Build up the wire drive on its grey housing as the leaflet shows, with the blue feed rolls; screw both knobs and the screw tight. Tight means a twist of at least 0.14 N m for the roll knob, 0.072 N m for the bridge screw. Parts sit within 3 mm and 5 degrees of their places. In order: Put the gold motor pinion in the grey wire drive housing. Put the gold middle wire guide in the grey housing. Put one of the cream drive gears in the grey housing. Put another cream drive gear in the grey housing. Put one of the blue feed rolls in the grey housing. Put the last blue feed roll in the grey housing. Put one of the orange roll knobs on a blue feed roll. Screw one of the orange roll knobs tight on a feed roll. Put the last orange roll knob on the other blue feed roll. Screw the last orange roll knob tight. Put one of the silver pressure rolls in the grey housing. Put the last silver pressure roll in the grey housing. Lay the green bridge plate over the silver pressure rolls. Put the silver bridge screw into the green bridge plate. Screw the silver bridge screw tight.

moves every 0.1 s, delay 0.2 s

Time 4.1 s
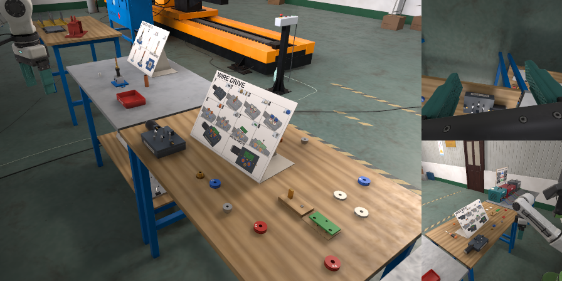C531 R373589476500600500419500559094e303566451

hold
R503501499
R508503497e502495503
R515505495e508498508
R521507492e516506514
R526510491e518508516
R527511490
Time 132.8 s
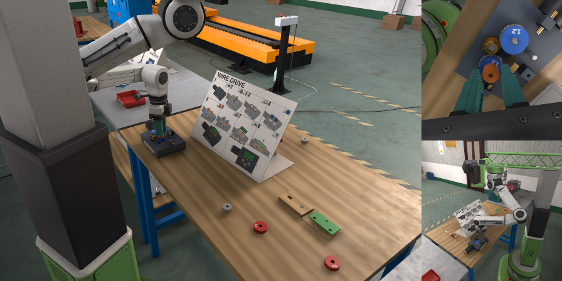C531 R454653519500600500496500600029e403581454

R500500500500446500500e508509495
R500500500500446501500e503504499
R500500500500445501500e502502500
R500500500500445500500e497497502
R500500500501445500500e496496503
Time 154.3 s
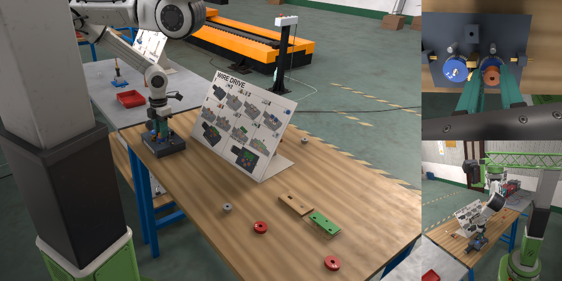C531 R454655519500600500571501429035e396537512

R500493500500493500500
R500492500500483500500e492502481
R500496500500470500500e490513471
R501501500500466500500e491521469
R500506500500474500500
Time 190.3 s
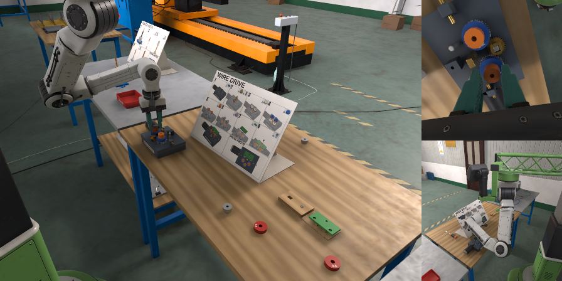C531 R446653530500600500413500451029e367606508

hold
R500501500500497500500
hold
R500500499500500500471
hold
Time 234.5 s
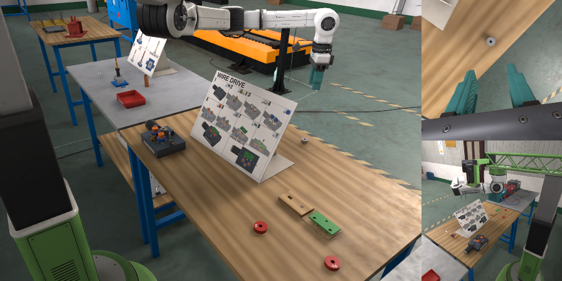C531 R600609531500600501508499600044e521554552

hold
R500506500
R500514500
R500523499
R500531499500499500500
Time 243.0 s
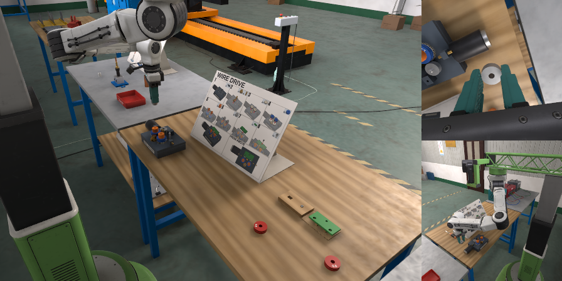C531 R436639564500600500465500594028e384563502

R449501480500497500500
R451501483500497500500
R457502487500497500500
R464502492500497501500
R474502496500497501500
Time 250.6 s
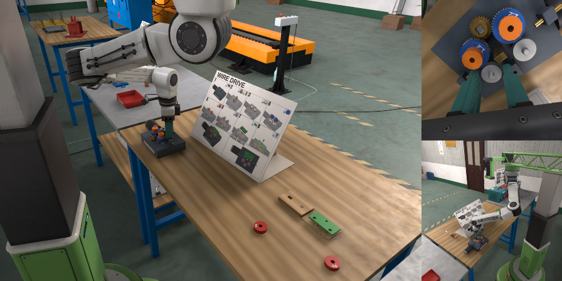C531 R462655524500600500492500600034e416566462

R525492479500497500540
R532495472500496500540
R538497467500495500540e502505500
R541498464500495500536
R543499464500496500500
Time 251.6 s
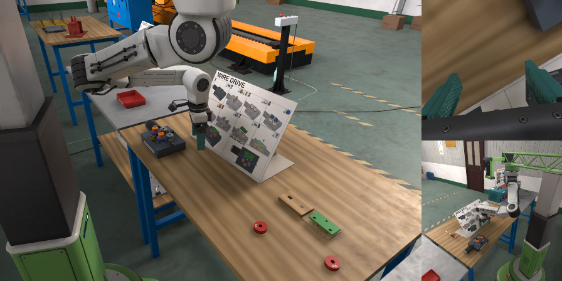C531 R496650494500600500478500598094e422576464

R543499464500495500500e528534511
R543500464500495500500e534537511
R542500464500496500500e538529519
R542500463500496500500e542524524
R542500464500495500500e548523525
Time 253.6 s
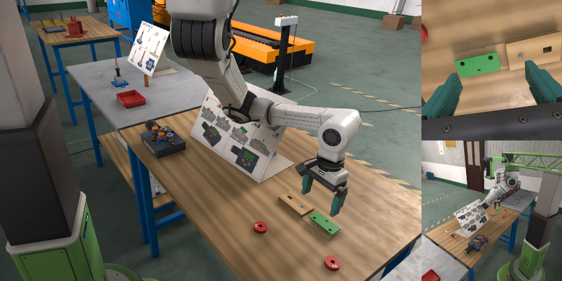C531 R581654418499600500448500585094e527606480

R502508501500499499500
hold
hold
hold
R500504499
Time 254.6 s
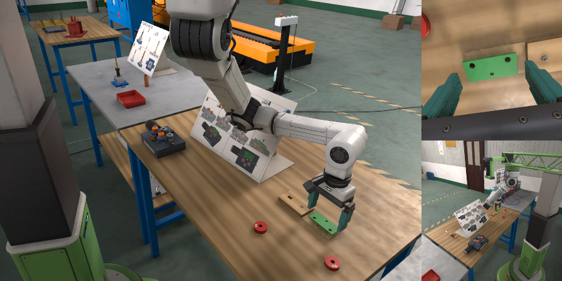C531 R585664414500600500445500584094e528609475

R500509500
R500505500
hold
R500501500
R500500500500500500460
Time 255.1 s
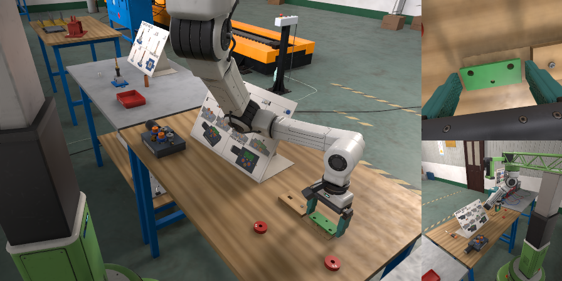C531 R584668414500600500445500584094e527610474

R500500500500500500460
R500499500500500500460
hold
hold
R500500500500500500460
R500500500500500500490
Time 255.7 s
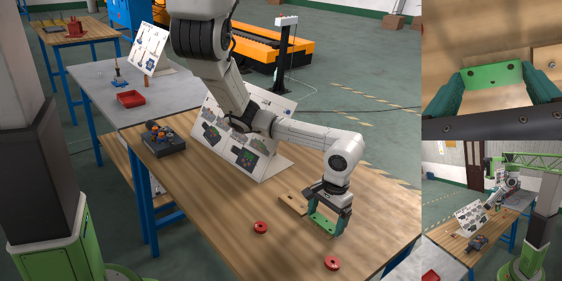C531 R584668414500600500445500584083e527610474

R500500500500500500490
R500500500500500500490
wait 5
R500492500
R498484501
R493475506
R486470513
R476470523e481488525
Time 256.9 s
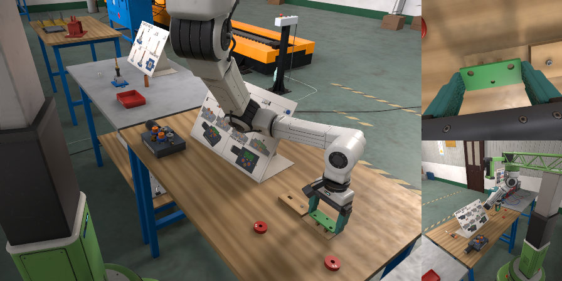C531 R584664415500600500445500584083e527609476

R467475530e475479536
R461483535e469473541
R459489537e459474538
R458493538e450476531
R458496539e445475526
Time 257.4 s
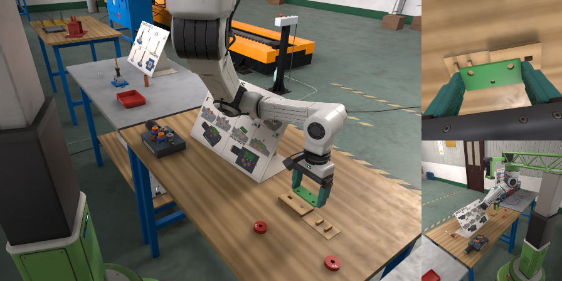C531 R569651429501600500445500584083e512598494

R457499539
R457500538
R458500538e435472508
R458499538e435470502
R458499538
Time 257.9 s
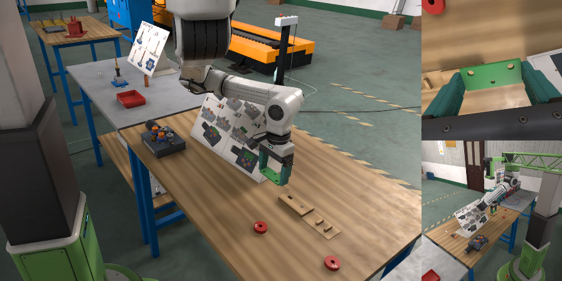C531 R546650450500600500445500584083e480584504

R458500538
R458500538
R458500538
R458499539
R458500539
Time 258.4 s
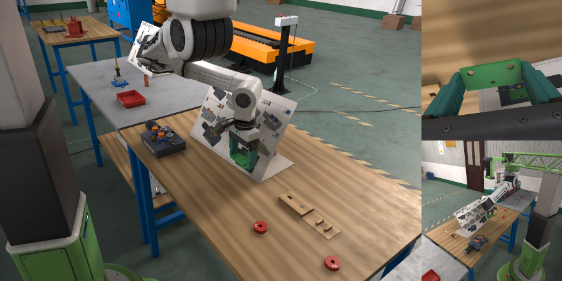C531 R524650471500600500445500584083e449563501

R458500538
R458500538
R458499538
R458499538
R458500538
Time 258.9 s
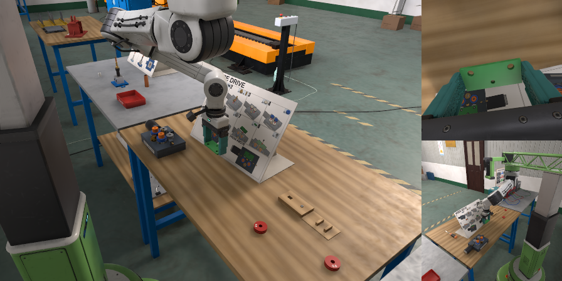C531 R502650492500600500445500584083e431544492

R458500538
R459500538
R459500538500500501500
R459501537
R461501535
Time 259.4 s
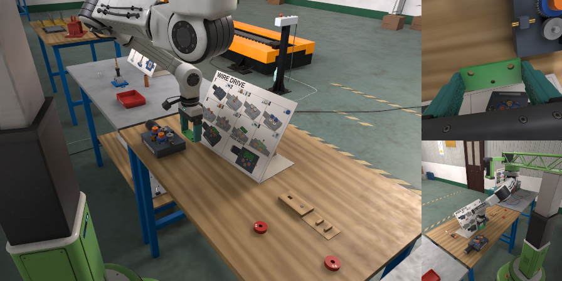C531 R480650513500600500445500583083e424536484

R466501530
R473502525
R481504518
R488505511
R494503505
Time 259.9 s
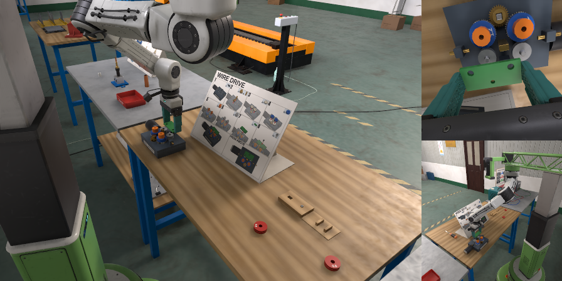C531 R462651529500600500445500583083e421540480

hold
hold
hold
R500504499
R500508499
R500508500
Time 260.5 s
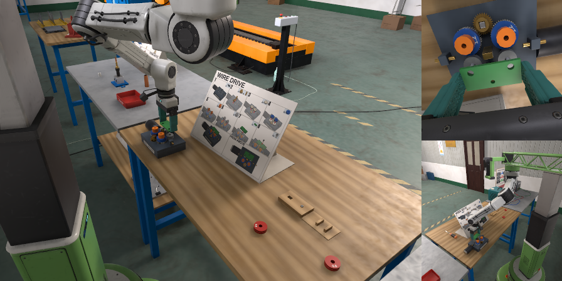C531 R460652531500600500445500583083e421541480

R500505500
R500503500
R500503500
hold
hold
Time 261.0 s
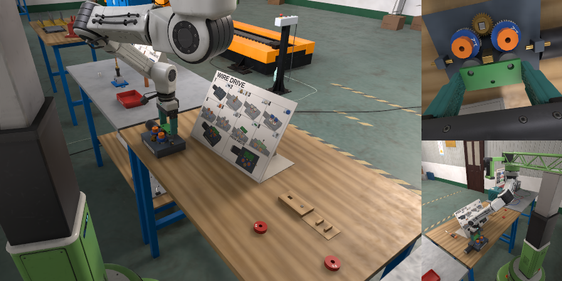C531 R460655531500600500445500583083e422544481

hold
R500501500
R500503500
R500503500
R500502500500501500514
R500501500500501500509
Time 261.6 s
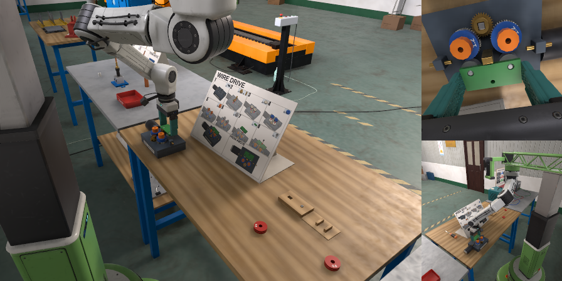C531 R460657531500600500445500583083e422545481

hold
hold
hold
hold
hold
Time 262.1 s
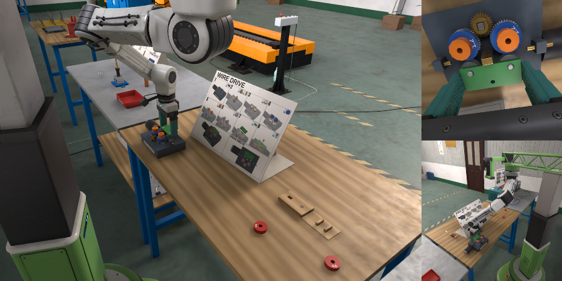C531 R460657531500600500446500584092e422545481

hold
R501492499e500492501
R502486498500499500460e499488500
R507485494500498500460e499487500
R514488488500496500460e500488501
R524492479500494500460e502487504
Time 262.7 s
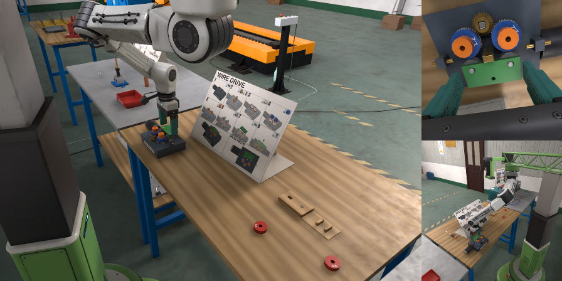C531 R461653531500600500445500583079e422541481

R532495472500492499460
R538497468500492500466
R541498466500492500500
R542499464499491500500
R542499464499491500500
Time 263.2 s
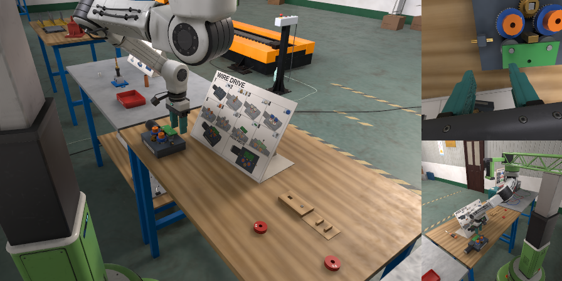C531 R476650517500600501435499576040e424537485

R542500464500492500500
R542500464500492500500
R542500464500491500500
R542500464500491499500
R542500464500491499500
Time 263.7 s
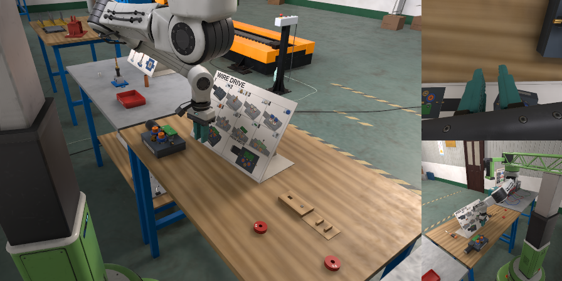C531 R498650497500600500424500565022e432545492

R542500464500492500500
R542500464500492500500e536535517
R542500464500491500500
R542500464500491500500
R542500464500492500500
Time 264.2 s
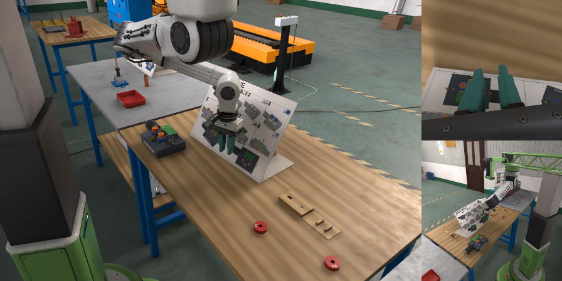C531 R520650478500600500415500552022e448564500

R542499464500492500500
R542499464500492500500
R542500464500492500500
R542501464500492499500
R542502464500491499500
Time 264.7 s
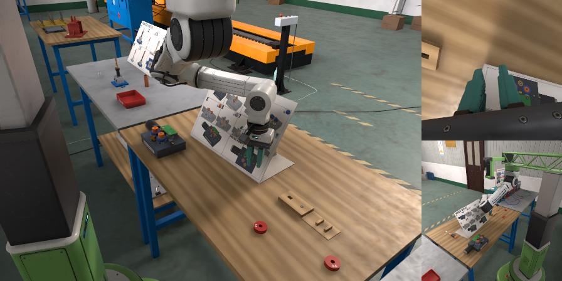C531 R543650458500600500408500538022e475587501

R541504464500491500500e554532481
R540507465500492500500e552528478
R538509467500492499500
R531513473500492499500
R522517481500492499500
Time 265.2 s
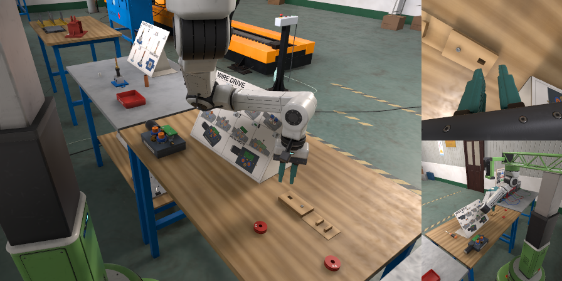C531 R563652441499600500403499525022e498601493

R512517490500494499500
R505513497500496499500
R501508500
R500503500500499500500
R500500500
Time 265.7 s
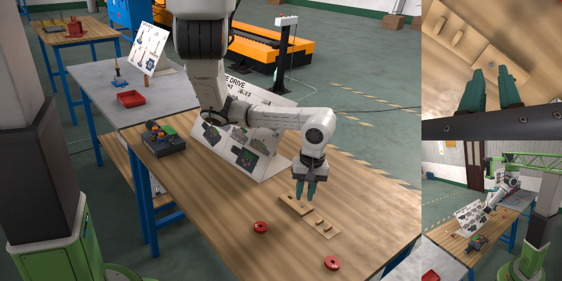C531 R573660432500600500401500512022e507609483

hold
R500500500
R500506500
R500513500
R500516500
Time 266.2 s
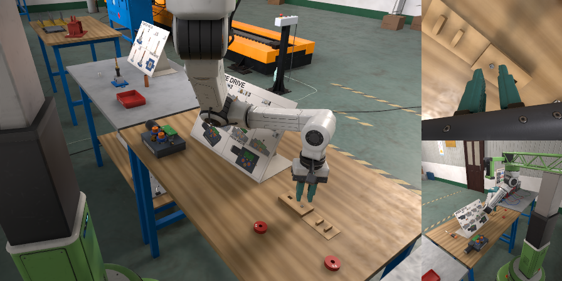C531 R573662432500600500401500511022e507610482

R500515500
R499511500
R500506500
hold
R500500500
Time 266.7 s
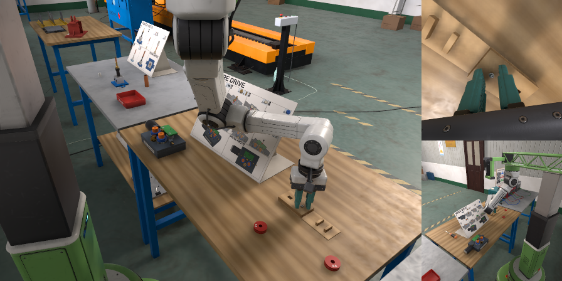C531 R573668432500600500401500511022e506611481

R500499500500500500478
hold
hold
hold
hold
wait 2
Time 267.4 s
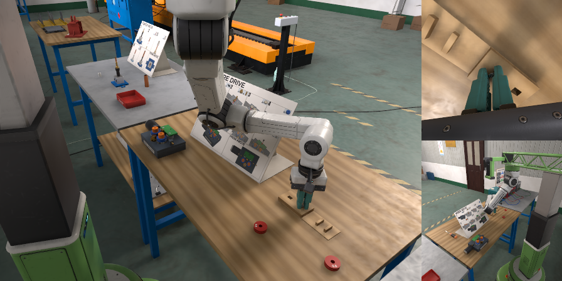C531 R573668432500600500401500511008e506611481

hold
R499495500
R499488500
R498480501500496500500
R496475503500491500500
R490473509500486500500e492495508
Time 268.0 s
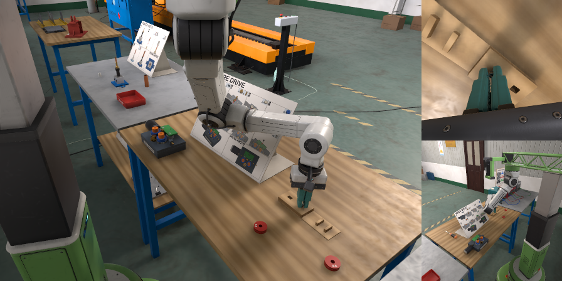C531 R573666432500600500401500511007e506610482

R483473516500483500500e489485520
R475476522500481500500e483475530
R470481526500481500500e470478525
R467486529500482501500e458485513
R466490529500482501500e451489505
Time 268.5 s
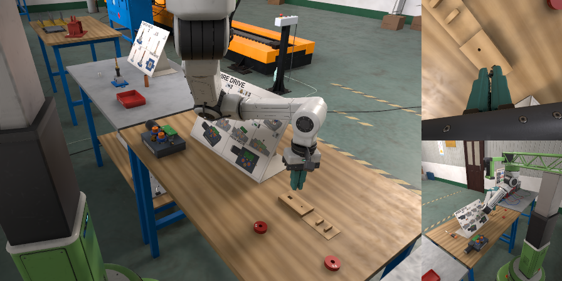C531 R564651440501600500402501482007e497602492

R466494530500481501500e449488502
R465497530500481500500
R465498530500482500500
R465499530500482501500
R466500531500482501500
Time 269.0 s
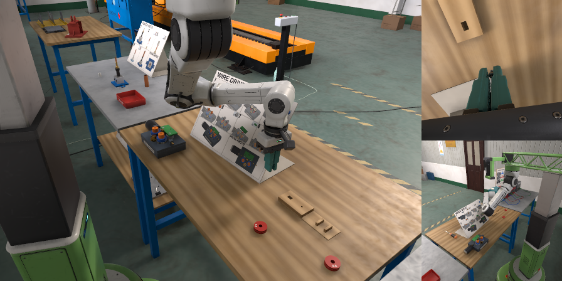C531 R546647456501600500414500450007e468595492

R466500530500482500500
R465499530500481500500
R465499531500481500500
R465500531500482500500
R466500531501482501500e467484479
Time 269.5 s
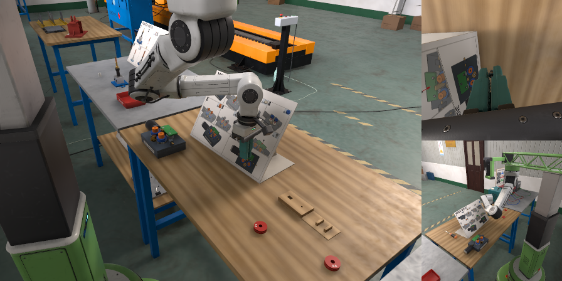C531 R530647471500600500433500426007e448589485

R466500530501482501500e471485479
R465500531500482500500e474487477
R465500530500481500500e477490477
R466500530500481500500e481491479
R466500530500482500500
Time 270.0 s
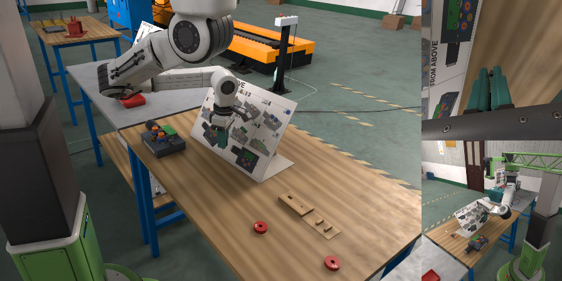C531 R511647488500600500462500408007e430581473

R465500531500482500500
R465500531501482500500
R466500530501482500500
R466500530500481501500
R466500531500481501500e496497496
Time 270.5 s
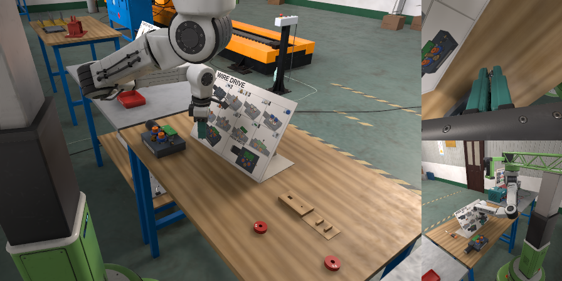C531 R491647506500600500499500400007e421577462

R465500531501482500500e496496497
R465500530501482500500
R469501528500482500500
R472502525500482500500e504508499
R476502521501482500500
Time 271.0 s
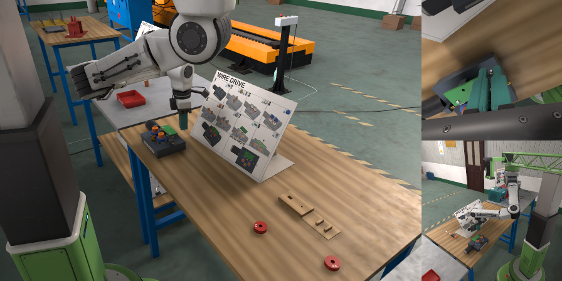C531 R473648523500600500533500406007e420576460

R481502516501482501500
R487503512500486501500
R492504507500490500500
R496503503
hold
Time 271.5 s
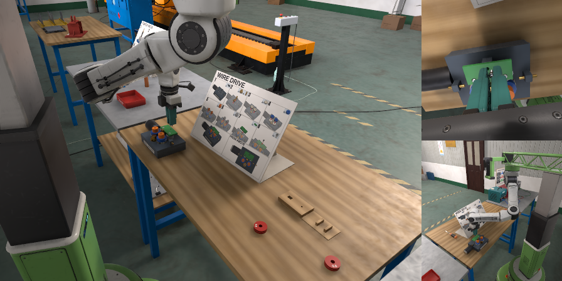C531 R462649532500600500559500419007e422580461

hold
R501499500500500500500
R500500500
R499505499
R499510498
R499509499
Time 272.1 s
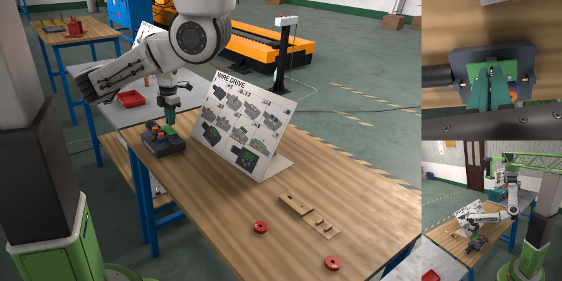C531 R462650533500600500561500421007e422580460

R499506500
R500504500
R500504500
R500504500
R500503500
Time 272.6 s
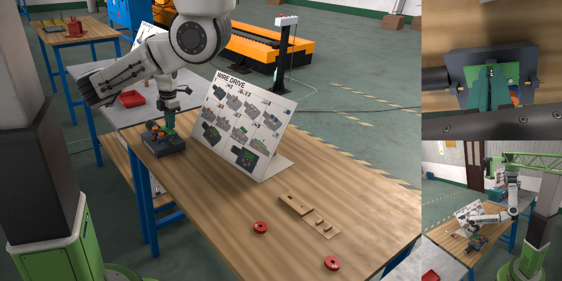C531 R461654532500600500561500421007e423582460

R500502500
hold
hold
R500502500500513500500e498494503
R500502500500528500500
R500502500500542500500
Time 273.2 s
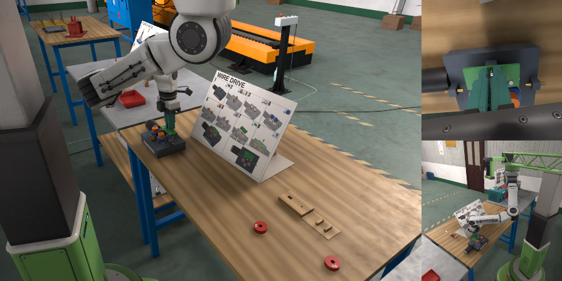C531 R462655532500600500560500420007e423581460

R500502500500550500500e495485508
R500502500500554500500
R500502500500555501500
R500502500500555501500e497485509
R500502500499555500500
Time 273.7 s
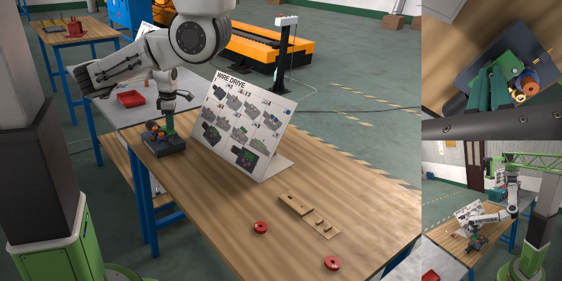C531 R462655532501600500481500402007e420574464

R500502500499555500500
R500502500500555500500e498485508
R500502500500555500500
R500502500500555500500
R500502500500555500500
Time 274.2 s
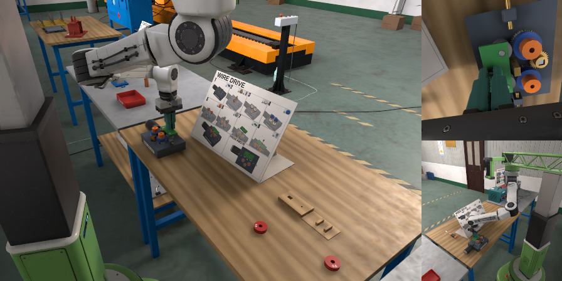C531 R462655532500600500407501463007e419566468

R501502499500555501500
R500502499500556501500e500488508
R500502499499556500500
R500502499499555500500
R500502499500555500500
